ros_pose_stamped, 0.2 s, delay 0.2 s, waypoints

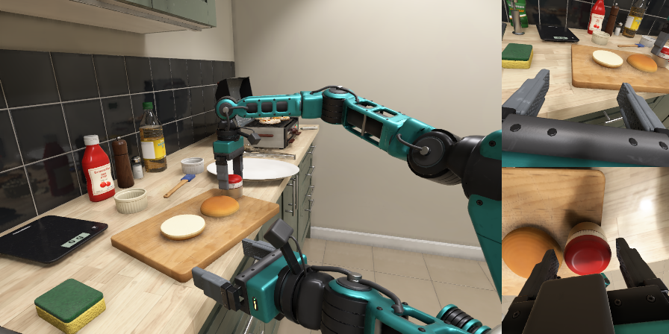R 294 -672 74, 0 0 -100, -77 -64 0, 82. L 463 -287 88, 34 -93 -14, -94 -34 0, 94. Camera 601 97 374, -42 -86 -30, -89 45 -4
right_pose: {position: {x: 0.2939, y: -0.6721, z: 0.0737}, orientation: {x: -0.906, y: 0.423, z: -0.001, w: 0.001}}
right_gripper: {position: 0.0820}
left_pose: {position: {x: 0.4634, y: -0.2874, z: 0.0885}, orientation: {x: 0.618, y: -0.433, z: 0.539, w: 0.375}}
left_gripper: {position: 0.0940}

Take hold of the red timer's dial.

right_pose: {position: {x: 0.2938, y: -0.6724, z: 0.0747}, orientation: {x: -0.906, y: 0.423, z: -0.001, w: 0.001}}
right_gripper: {position: 0.0420}
left_pose: {position: {x: 0.4634, y: -0.2876, z: 0.0884}, orientation: {x: 0.618, y: -0.433, z: 0.539, w: 0.375}}
